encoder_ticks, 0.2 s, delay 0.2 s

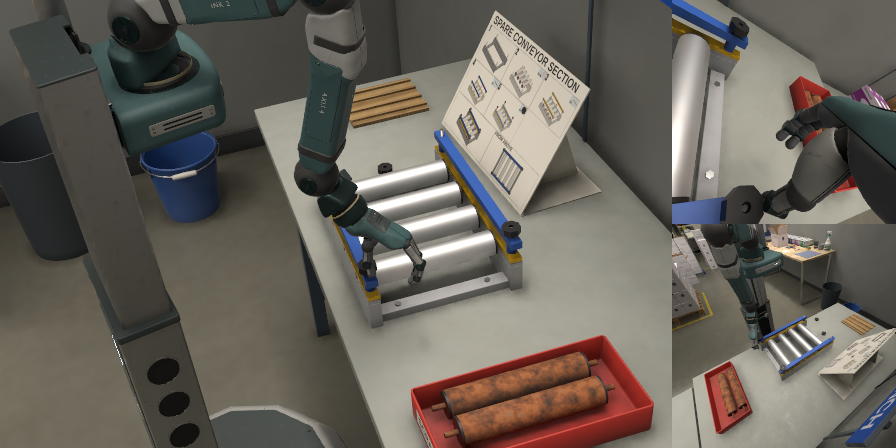R joints 48 71 126 -54 0, 325 -275 139, 0 -1 -100, 67 -74 1, 60, tips 8 8 123, 24 83 126, 7 83 125. Torso joints 936. Base. Camera -207 -1425 1220, 28 75 -60, 89 -44 -12
2594,2853,3482,1430,2043,60,8,8,123,24,83,126,7,83,125,936,0,0,2048

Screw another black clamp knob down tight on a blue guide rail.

2602,2814,3515,1441,2047,62,30,7,124,24,83,126,7,83,125,936,0,0,2049
